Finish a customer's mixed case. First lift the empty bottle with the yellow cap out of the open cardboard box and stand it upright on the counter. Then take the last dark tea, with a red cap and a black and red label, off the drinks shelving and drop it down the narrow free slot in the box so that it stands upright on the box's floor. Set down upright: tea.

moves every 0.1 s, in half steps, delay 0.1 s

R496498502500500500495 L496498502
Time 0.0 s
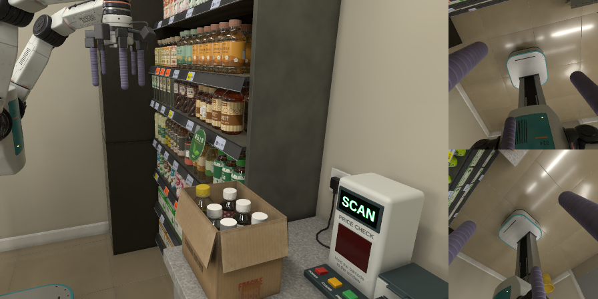C516 R436518452500600500541500409116e345465491 L398516571500600500541500409116e311474612

R504506500498496498500
R514520498494492494487
R528538497488486488500
R538552495484480484492
R544558495484476482500e502500504
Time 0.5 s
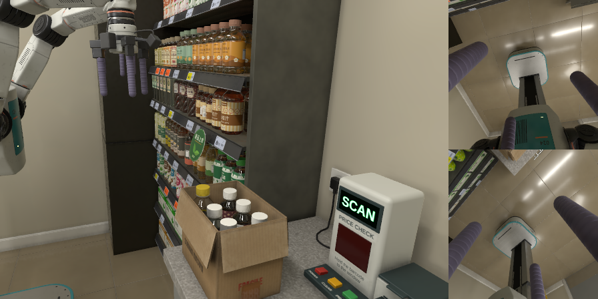C516 R441525451506600494548492413098e345465493 L398516571500600500541500409116e311474612

R546558493482474482492e496498488
R546558493482474480500e494496478
R548558493482476480493e498498478
R548558495482476480500e504500478
R548556497482474480492e505500468
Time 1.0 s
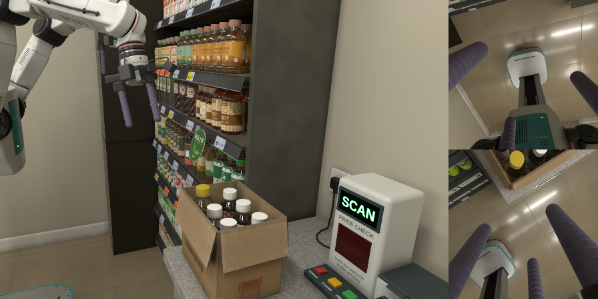C516 R454542449525595482564470429080e345465489 L398516570500600500541500409116e311474612

R546556497482474480500e507502456
R546556497482474480492e513504452
R548558497482474480500e521508454
R548558497482474480492e529512463
R546556499482476480500e536516479
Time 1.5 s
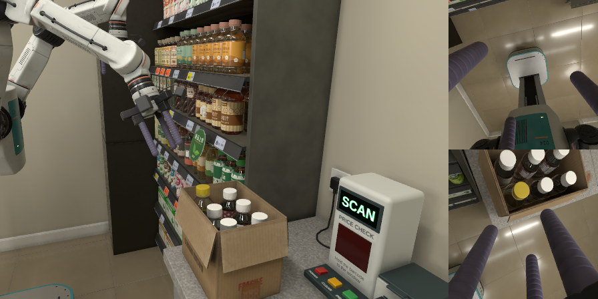C516 R468559448547585476571448453059e348466478 L398516571500600500541500409116e311474612

R544552499482476480497e542518497
R536542501486480484500e542518507
R526532501490486488500
R514516500494492492500
R502504500
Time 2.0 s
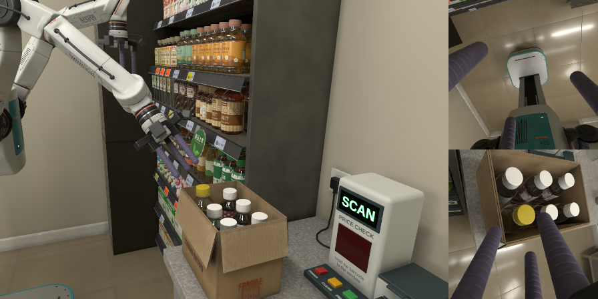C516 R479571448562575476570434473053e357470477 L398517571500600500541500409116e311474612

hold
hold
hold
hold
hold
R496494502
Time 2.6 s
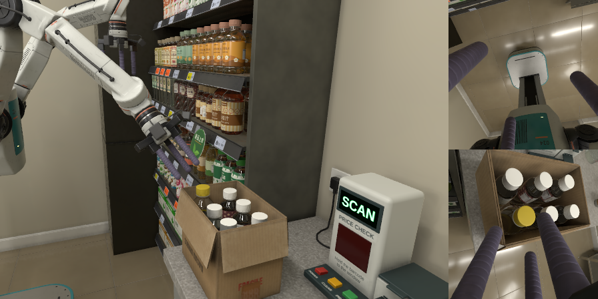C516 R479572447563574476569433473053e358470478 L398516571500600500541500409116e311474612

R494494502
hold
hold
hold
R510514494
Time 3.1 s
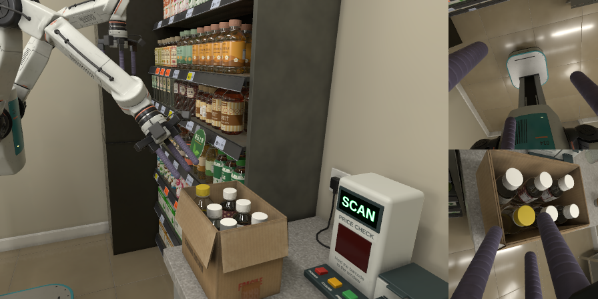C516 R479571448563574476569433473053e357470478 L398516571500600500541500409116e311474612

R524530487
R532540483e550530481
R536542483
R530536487
R520524492500500498460
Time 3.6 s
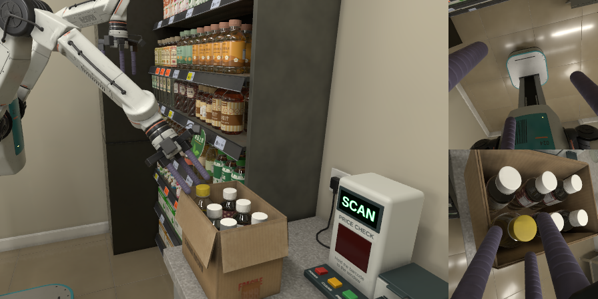C516 R487581443562575476570433473053e367476475 L399517570500600500541500409116e311474612

R508510498500498498460
R502502500500498500460
R498500500500500500460
R498500500500500500460
hold
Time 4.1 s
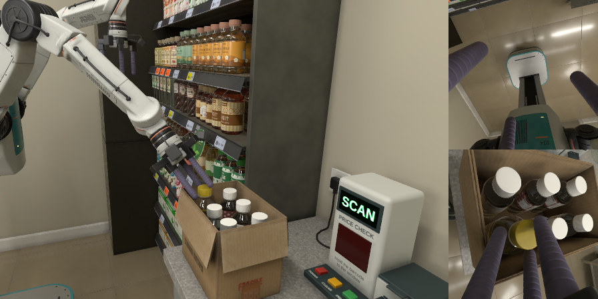C516 R490584443563574477570433474041e371479473 L398516571500600500541500409116e311474612

hold
hold
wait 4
R496476500
R496448502
R496418502
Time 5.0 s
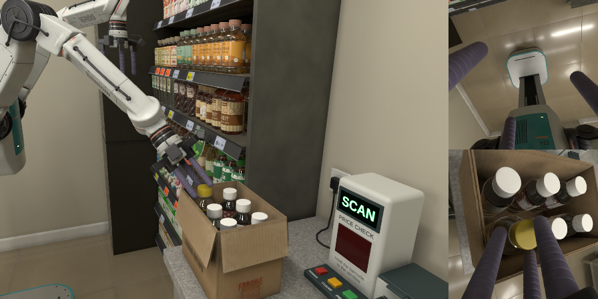C516 R490583443563574477570433474041e370478472 L399517571500600500541500409116e311474612

R496400500
R496392502
R496394502
R498396502
R500394502e478490498 L500504502500500498500
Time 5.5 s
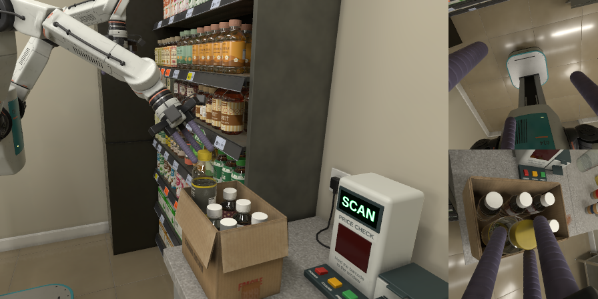C516 R489557443563574477570433474041e358472465 L398516571500600500541500409116e311474612

R498394500e482492502 L504520510502500492500
R498394496e486496494 L508538522506500486500
R501406476e498504482 L513558534510500478500
R507422448e509512470 L519574540513500470500
R514456420e521522456 L523582543513500466500
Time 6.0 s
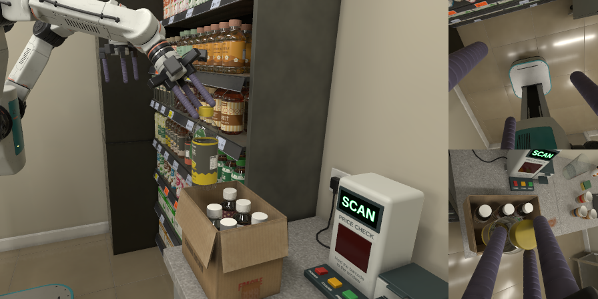C516 R490529440562575477570433474041e352470462 L401525575510599505541501409116e308473618

R516484404 L525582543515500466500
R518498398 L523580543515500466500e481506534
R518498398498502498500 L521578542515500466500e485506528
R516494402 L521574542513500466500e490502514
R514494406 L519572542513500468500e494498502
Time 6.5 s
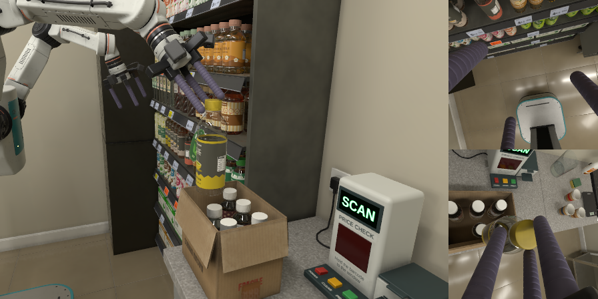C516 R496524414562575477570434473041e359478448 L408548586539590519541501409116e301474628

R512502414 L517566538513500470500e498492484
R512506420 L515560534513500472500e501486464
R514512426 L515554532511500474500e509488458
R513522434 L513552530511500476500e519494462
R513528442 L511550530511500476500e529500467
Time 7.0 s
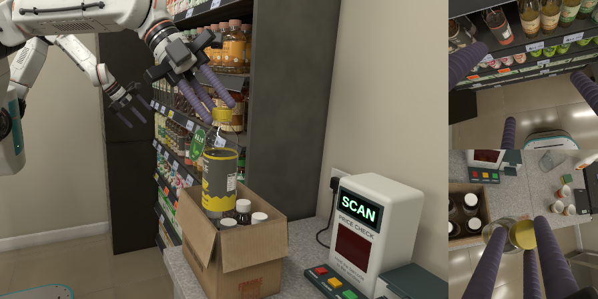C516 R500525391562575477570434474041e368490438 L414567596561574528541500409116e300472623

R513534450 L511550532511500476500e540512483
R511548460 L513552532511500476500e556534519
R511558466 L513554532511500476500e567552543
R511570476 L515560536511500472500e575560532
R512586486 L517568538513500468500e586568514
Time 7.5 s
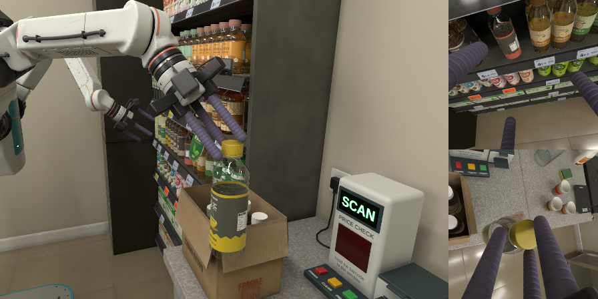C516 R505538377562575476570433474041e375502433 L418582604575556535541501409116e312478624

R510590494 L519566536513500470500
R506578500 L521558532511500474500
R504566506 L521552530511500476500e568578515
R502568508 L527548535508500480500e557594537
R504576508 L537550539508500482500e545604557
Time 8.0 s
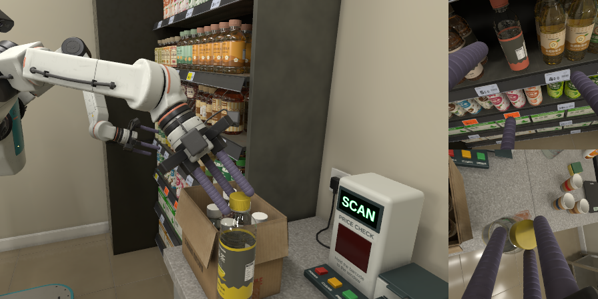C516 R509562375562574476570433474041e377509429 L424599614587531539541500409116e332497629

R506578508 L549548541506500484500e535610559
R504574504 L559542539504500488500e519608562
R500560502 L559532535504500492500e511592548
R494542502 L545520529e508556522
R494522502 L530506519
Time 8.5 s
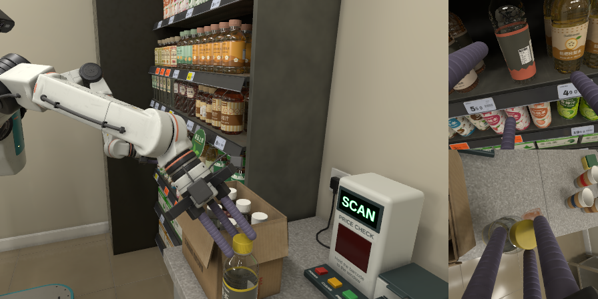C516 R511583376562574476570433474041e380516427 L439612624589518541542500409116e339524644

R494508502 L512498508
L502498502
hold
hold
hold
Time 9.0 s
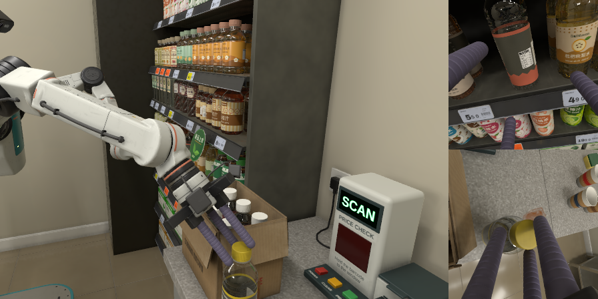C516 R511585376563574476569433474041e380517427 L443613626590518541541500409116e340527645

hold
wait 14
R494502502502500500517
hold
R496502502500500502500
hold
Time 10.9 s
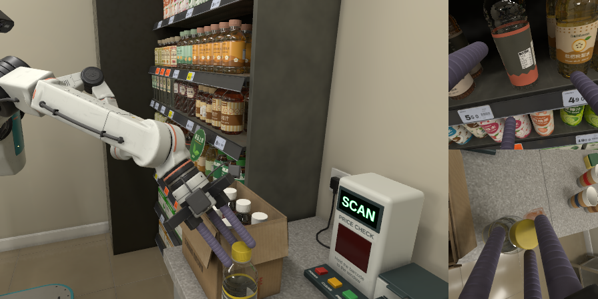C516 R510586376563574476569433474055e380517426 L443613626590518541541500409116e340527645

L500498504
L518496508
R492492504 L542494515
R482480508 L566496521
R470464513 L581496528
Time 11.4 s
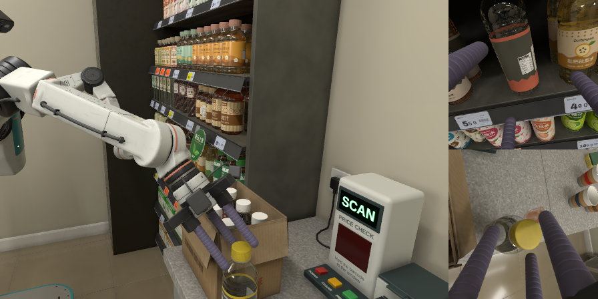C516 R510586376563574476569433474058e380516427 L448613628590517541542500409116e341527644

R456444519e468440509 L573496532
R446438521e462434513 L559496527
R452444517e466450509 L546496523
R466462511e480472506 L534498517500502500460
R482482506e494490504 L520498508500502500460
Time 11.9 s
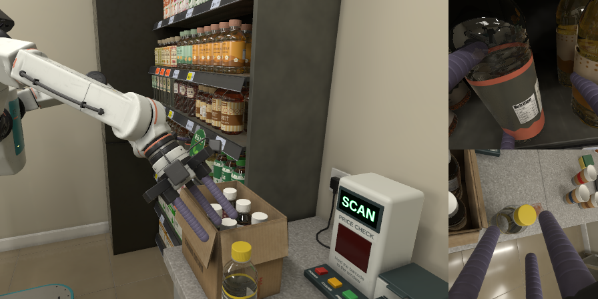C516 R500573381563574476569432474058e369500428 L468612636590517541542500409116e346532638

Re504502504 L506500502500500500460
L500500500500500500460
L498498502500500500460
L494500502498500500490
L496500502500500500490
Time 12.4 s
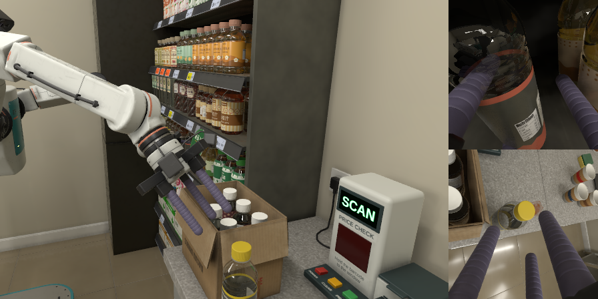C516 R498571381562574476570433474058e368498428 L471612637590517541541500409078e347533637

R496496502 L496500502500500500490
L498498500500500500490
R496498500 L498498500500500500490
hold
L496498502
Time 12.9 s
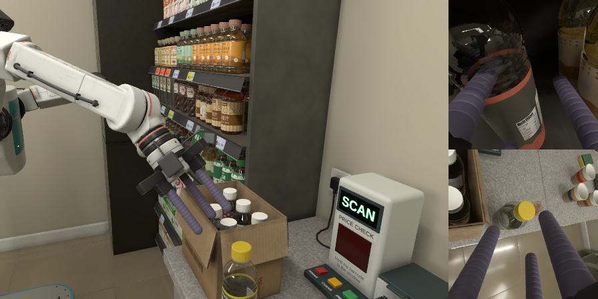C516 R498571381562574476570433474058e367498428 L471612637590518540541500409074e347533637

hold
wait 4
L496496502
L494496502
hold
hold
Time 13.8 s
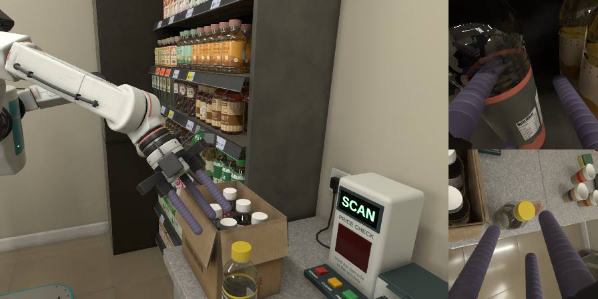C516 R498571381562574476570433474058e367498428 L470612637590518540541500409074e346533637

hold
R490488522502500502500 L480490492
R481478544502500506500 L458482483
R473466563504500510500 L434484477
R466462579506500512500 L415494468
R466460585506500512500 L407496460
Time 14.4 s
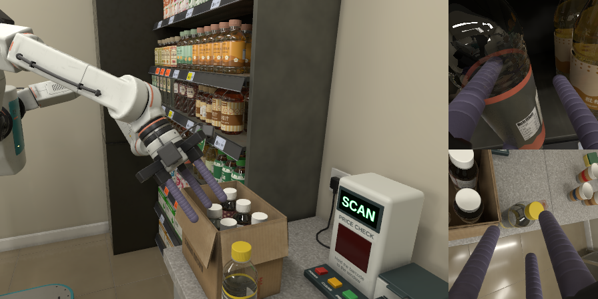C516 R495568389559577478572437472058e365493432 L462610633590518540541501409074e343528640

R466462585506500514500e495460552 L405498458
R466464587506500516500 L407496454e479512536
R466462589506498516500 L413492446500502498500e481520536
R464460589506498514500 L429484434500506498500
R464458587506500514500 L450474417500512498500
